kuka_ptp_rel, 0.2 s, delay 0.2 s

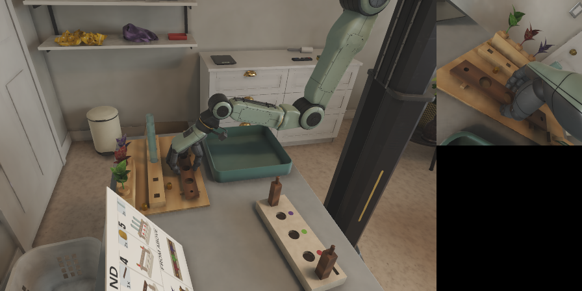R joints -18 9 97 -1 -69 1, 610 192 34, 0 0 -100, 95 30 0, 40, tips 20 26 148, 31 86 149, 8 86 149, -13 48 76. Torso joints 686. Base. Camera 459 975 671, 4 -83 -56, -100 -7 3

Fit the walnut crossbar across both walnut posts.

PTP_REL {A1 0.00, A2 0.06, A3 0.25, A4 0.01, A5 -0.31, A6 -0.01}
GRIP(25.6)
SET_thumb({thumb_x -0.8, thumb_y -3.4, thumb_z 1.5})
SET_index({index_x 0.0, index_y 1.8, index_z 0.7})
SET_middle({middle_x -0.5, middle_y 1.4, middle_z 0.2})
SET_ring({ring_x 0.0, ring_y 1.0, ring_z -2.7})
